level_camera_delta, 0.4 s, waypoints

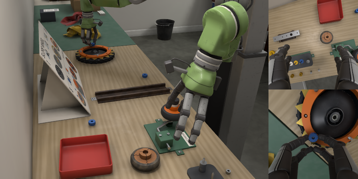R -248 565 1589, 1 100 0, -40 0 -92, 22, tips 19 -18 147, 18 19 147, -18 7 143, -18 -8 143. L 119 407 591, -31 95 -8, -2 8 100, 126, tips 18 74 147, 18 -74 147, -18 -74 147, -18 74 147. Base. Camera 1438, 1 48 88, 100 -1 0

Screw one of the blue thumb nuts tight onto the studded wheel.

R500500500500503500507t500495500i500505500m500507501r500493501 L500500500500500500500 B500500500
